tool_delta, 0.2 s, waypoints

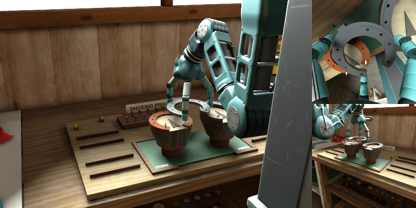R 100 374 892, 1 100 0, 74 -1 -67, 127, tips 0 -71 153, 62 36 153, -62 36 153. Base. Camera 1417, 0 38 92, 100 0 0

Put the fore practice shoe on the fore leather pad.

R463480499501499498485t500524501i469481500m531481500 B500500500
